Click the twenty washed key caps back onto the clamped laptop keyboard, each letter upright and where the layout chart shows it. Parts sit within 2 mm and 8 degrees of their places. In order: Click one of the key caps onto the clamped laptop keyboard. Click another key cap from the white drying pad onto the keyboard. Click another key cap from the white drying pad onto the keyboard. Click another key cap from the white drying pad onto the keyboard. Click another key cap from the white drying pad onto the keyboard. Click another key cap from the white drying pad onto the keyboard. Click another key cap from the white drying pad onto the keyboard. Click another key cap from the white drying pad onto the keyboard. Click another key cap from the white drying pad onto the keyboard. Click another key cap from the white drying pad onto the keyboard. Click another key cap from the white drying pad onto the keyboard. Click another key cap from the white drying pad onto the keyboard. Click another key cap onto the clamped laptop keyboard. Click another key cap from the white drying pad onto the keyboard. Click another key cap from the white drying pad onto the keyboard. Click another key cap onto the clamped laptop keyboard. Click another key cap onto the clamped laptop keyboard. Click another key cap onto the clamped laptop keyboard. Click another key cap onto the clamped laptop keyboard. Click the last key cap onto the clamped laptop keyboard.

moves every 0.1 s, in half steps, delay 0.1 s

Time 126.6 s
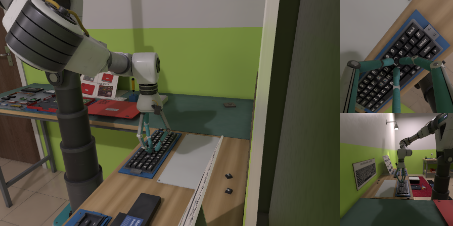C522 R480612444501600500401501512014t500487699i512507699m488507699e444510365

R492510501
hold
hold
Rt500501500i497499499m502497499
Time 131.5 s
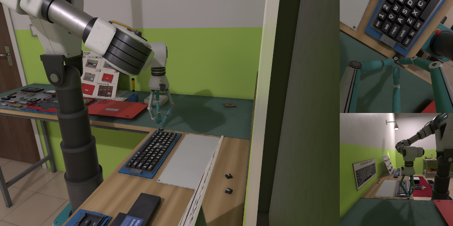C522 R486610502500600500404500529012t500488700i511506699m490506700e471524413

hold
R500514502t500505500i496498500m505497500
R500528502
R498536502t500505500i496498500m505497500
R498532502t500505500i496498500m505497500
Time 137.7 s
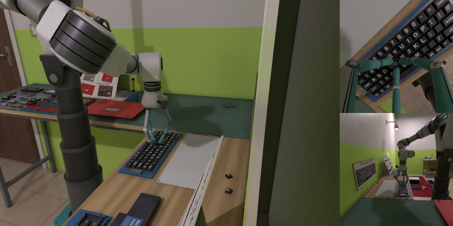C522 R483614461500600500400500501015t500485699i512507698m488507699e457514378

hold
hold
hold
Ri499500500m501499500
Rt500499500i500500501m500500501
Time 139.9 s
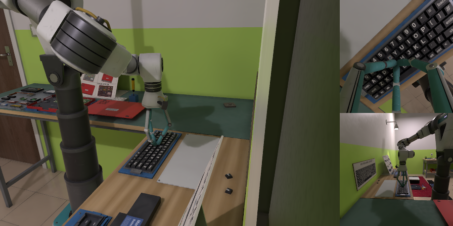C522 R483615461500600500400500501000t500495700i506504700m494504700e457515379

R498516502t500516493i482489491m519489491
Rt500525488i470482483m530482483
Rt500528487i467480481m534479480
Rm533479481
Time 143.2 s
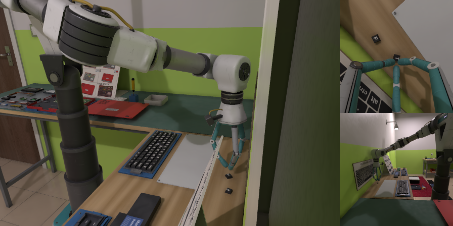C522 R542611414503600499496501600004t500491699i508505699m493504700e459511380

R500528504t500505500i496498500
R498522504t500501500i499499500m502499499
R495512505t500506498i493496497m508495496
R487506506
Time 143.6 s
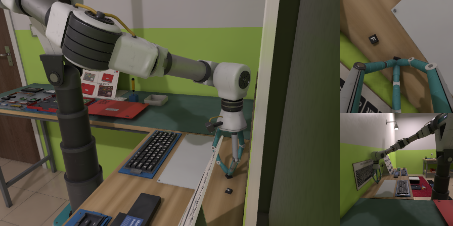C522 R542616414503600499496501600000t500494700i506504700m495503701e459514382

R483502506m508495497
R483500506t500514494i482490492m519489491
R487498506t500524489i471483484m531482483
R493492505t500528486i466480480m535479479
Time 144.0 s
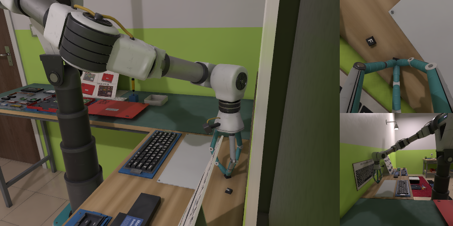C522 R540617415503600499496501600000t500495699i505503699m496503700e458514381

R494488503t500527487
hold
R498492502
hold
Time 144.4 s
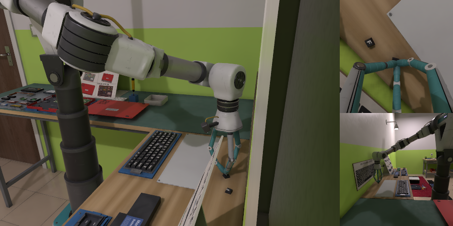C522 R539616415503600499496501600000t500497698i504503699m497503699e458514380

hold
Rt500523489i470483483m531481482
Rt500517492i476486487m525485486
R500496502500500502500t500508495i485492492m515491491
Rt500491499i503502498m497502498
R500496502500500504500t500480501i516509500m484510500
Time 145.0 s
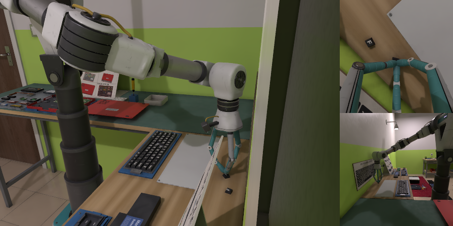C522 R539616415502600499496501600000t500495698i505503699m496503699e458514380

R500496502502500504500t500481502i517510502m483511502
Ri512507502m487507502
Rt500498501
Rm499500500
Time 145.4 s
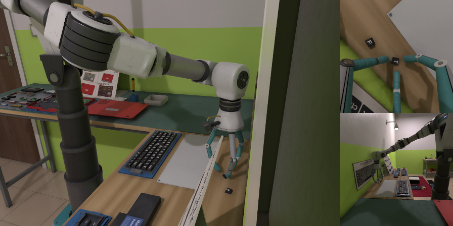C522 R540616415500600500496500600036t500475699i521512700m479513700e459514381

Rt500501500
Rm500499500
Ri499500500
R498504502t500506500i495497500m506496500
R500518500498498500500t500511500i490494500m510494500
R500524500t500503500i496497499m505497499
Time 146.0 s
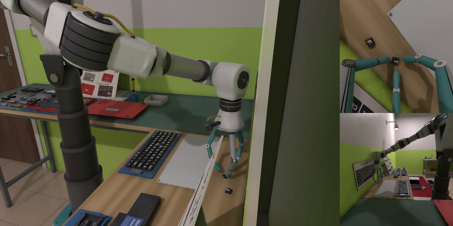C522 R540616415500600500496500600028t500480699i518511700m482510700e459514381

R500520500t500501500i499499500m502499500
Rt500501500i499500500m501499500
Rt500504499i495497499m504497499
Rt500503499
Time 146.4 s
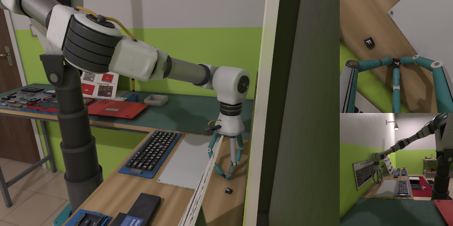C522 R540619415500600500495500600018t500485699i514508699m487508700e459515382

hold
Rt500502500m502500500
hold
R496498502i498498500
R495486505500504500500
R487470510500512500500e496484484
R467460528500538500500
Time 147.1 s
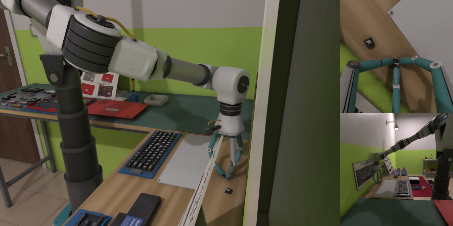C522 R540619415500600500496500600014t500486699i512507699m489506699e459515382

R443458549500566500500m501499499
R418462574500596500500
R402464588500618500500
R391470598500632500500i497497499m500499500e459532479
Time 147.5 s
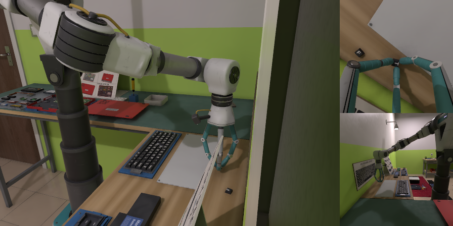C522 R533613421500600500525500597014t500486699i512507700m490506699e456514378

R385478602500640500500e460540487
R383486604502642502500
R384492606502644502500
R384498606502644500500
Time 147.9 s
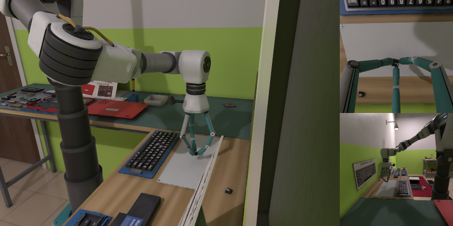C522 R516609436501600499583500556014t500486699i512507699m489506699e449520375

R383502604500644500500
R391510598500634500500e460580535
R405518586500618500500
R431526563500584500500
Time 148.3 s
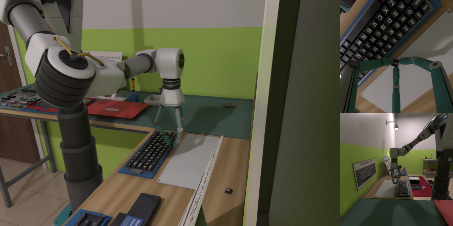C522 R497610453500600500598500482014t500486699i512507699m489506699e443533379

R458528537500552500500
R480520518
hold
R496504504
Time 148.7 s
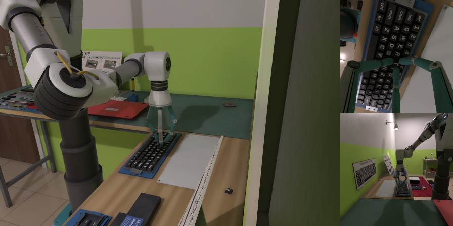C522 R489614460500600500585500447014t500486699i512507699m489506699e439541384

hold
hold
hold
R498498502500502500500t500501499i499499499m501500500
Rt500501500i500499500m501500500
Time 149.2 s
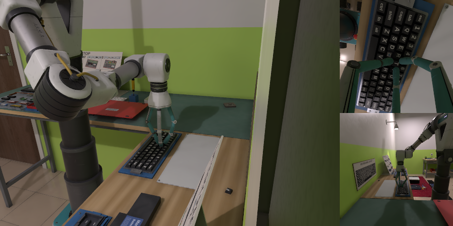C522 R488615461500600500584500446014t500486699i512507699m489506699e439541384

Rt500499500i501500500m499500500
R498498500500500500500t500498500i501501500m498501500
Rt500497500i502501500m497501500
Rt500497500i503502500m497502500
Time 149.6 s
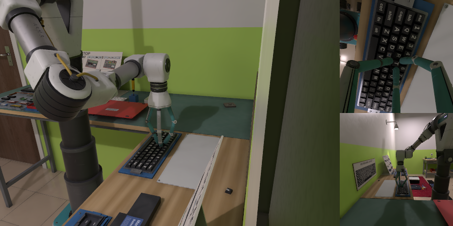C522 R488615461500600500584500445017t500484699i513507700m488506699e439541384

Rm497502500
hold
Rt500504500i495498500m504498500
R498494502i495498500m504498500
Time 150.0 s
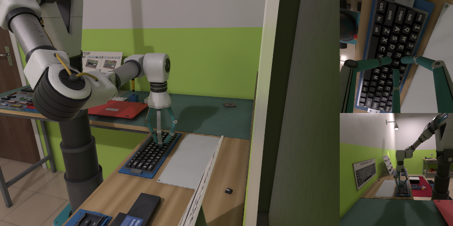C522 R488615461500600500584500445024t500481699i516509700m484509699e438541384

Rt500504500i495497500m504498500
R498492502t500504500i496497500m504498500
Rt500504500i496497500
R498498502t500504500i495497500m504498500
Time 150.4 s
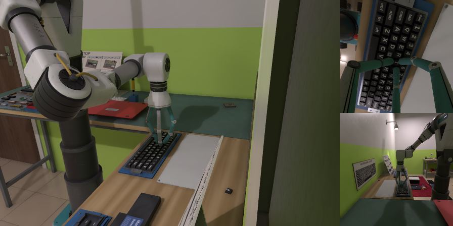C522 R488614461500600500584500446012t500487699i510506700m490506699e439541384

R498502502t500504500i495497500m504498500
R498508502t500504500i495497500
R498514502t500504500m504498500
R498516504t500505500m504498500
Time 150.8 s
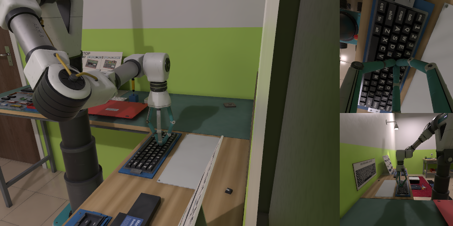C522 R488614461500600500584500445001t500492699i505503700m494504699e438541384

R496518502t500504498i494497497m506497498
Rt500515494i481489491m519490492
R498516502t500524489i469482483m531483484
Rt500527488i465480480m534481481
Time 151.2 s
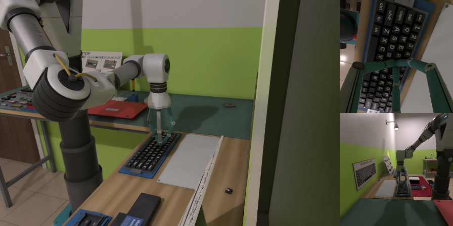C522 R488615461501600500584499446000t500494699i504502699m495502699e438542384

Rt500526488
hold
R496510500i467481481m532483482
R496492498500498502500t500518492i476486487m524488488
R501474494500492502500t500503498i494496496m507497496
R519460472498468500500t500493501i507503501m495504501
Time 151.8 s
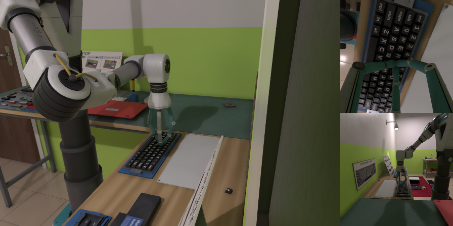C522 R488615461500600500584500446000t500495698i503502699m495502698e438542385

R540454447498442498500t500493501i508504501m494504501
R563468418498412496500e519422441
R579480398498390496500e517412436
R587490385496378496500m499501500e513412440
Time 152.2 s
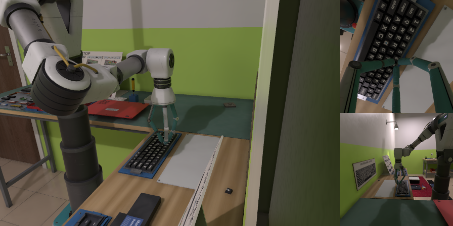C522 R493610454501600499595499469010t500488699i510506700m490505699e441535379

R591494383496372496500e510418448
R591496381494372497500e509424457
R591496381494370497500e510432465
R591496381492370497500e513436472
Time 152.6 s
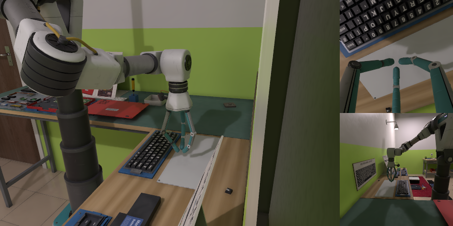C522 R508609435503600499594497535012t500488699i511506700m489506699e443522371

R593496380492370497500
R593496380490370497500
R591496383490372497500
R582496392490382497500
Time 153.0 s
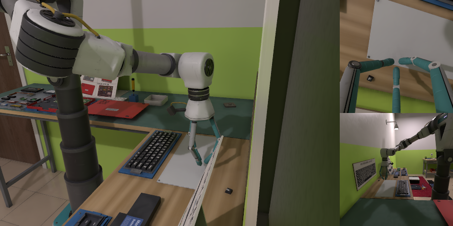C522 R521609418505600498556499583012t500488699i511506700m489506699e445512367

R572496407490396497500
R553502433492424497500
R533506458494450497500
R516506480496474498500
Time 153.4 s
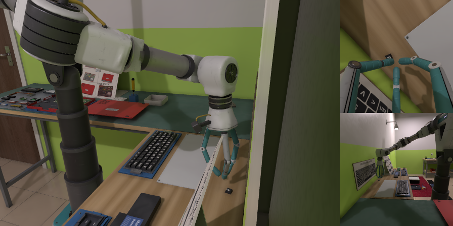C522 R535609400508600497492503600012t500488699i511506700m489506699e449507368

R505504491
hold
hold
R498498502
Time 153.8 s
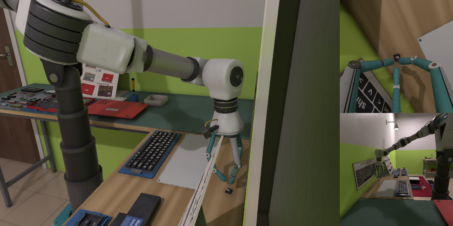C522 R537610397509600497480505598012t500488699i511506700m489506699e449507368

hold
R498506502t500504500i495498500m504498500
R500520502
R502532502t500504500i495497500m504498500e507512511
R502534502t500504500i495497500m504498500e510512513
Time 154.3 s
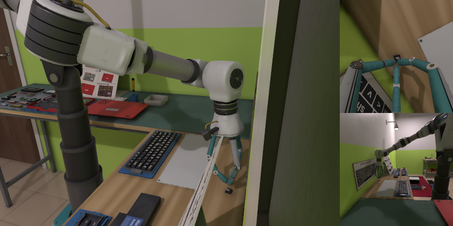C522 R538612397509600497480505598004t500492699i507504700m492505699e449508369

R502528502t500504500i496497500m504498500
R502518502t500504500m504497500
R493512505t500503499i494496497m505497498
R479506509t500505498i492495496m507496497
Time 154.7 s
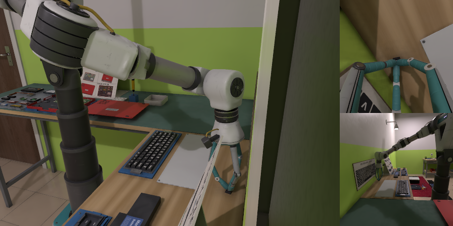C522 R538616397509600497480505598000t500494700i505503701m494503700e451510370

R469502512i492495497
R469502512
R477498509
R487492508
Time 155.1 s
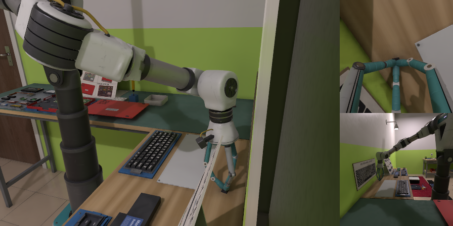C522 R535617398509599497480505598000t500494700i504502700m494502700e449510369

R492490503i493497497
R496490502
Ri493496497
Rt500504498
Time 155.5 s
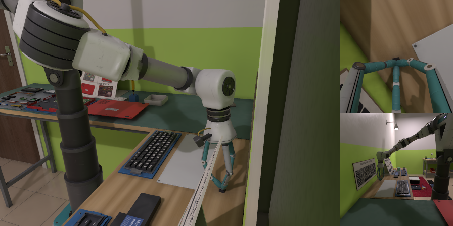C522 R533616398509600497480505598000t500494699i504503700m495503700e448510368

hold
Rm506497497
hold
R502498500501500506500t500499499i499500498m501500498
R504498500503500512500t500489500i509506499m491505499
R504496500506500515500t500483501i515509500m486508500
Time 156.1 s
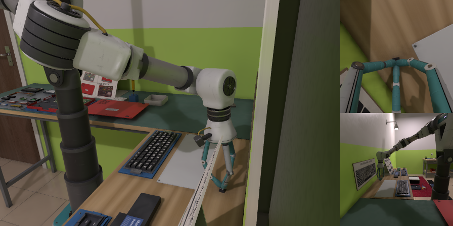C522 R533616398508600497480504598001t500492699i505503699m494503699e448510368

R504496500506500513500t500486501i514508501m487508501
R502496502503500510500
Rt500499500
hold
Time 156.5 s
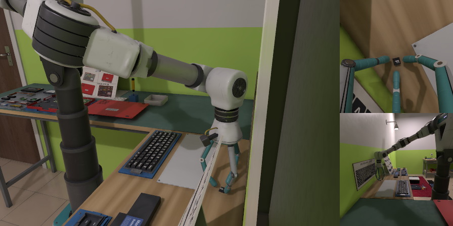C522 R534616398501600500480500598034t500476700i520512700m480512699e451509371

R498496502
hold
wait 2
R498512502t500503500i497498500m502499500
R498522502t500509500i492495500m507496500
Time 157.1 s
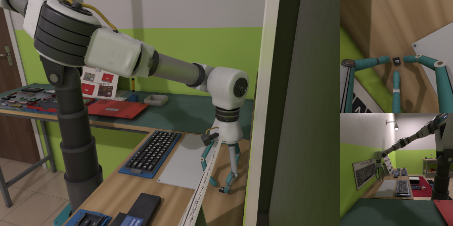C522 R534616398500600500480500598034t500477700i520512700m480512699e452509371

R498524502t500502499i497498499m502499499
Rt500503499i495497498m505497499
Rt500504500i496498500m503498500
R498500502t500503501i498499501m502499501
